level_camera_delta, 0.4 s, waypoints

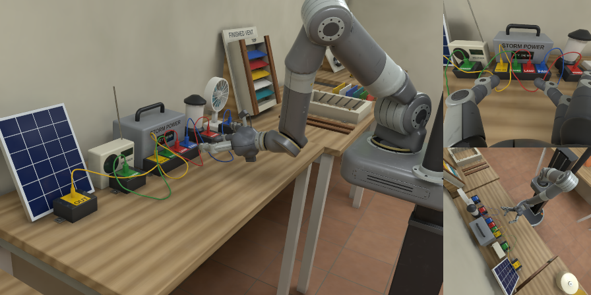R 13 513 1319, -82 29 50, 52 0 85, 71, tips 0 -48 175, 30 124 157, 0 46 176, -30 125 157. Base. Camera 646, 3 37 93, 100 -9 0

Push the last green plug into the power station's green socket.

R509495495500500500499t500501499i500500500m500500500r500500500 B500500500
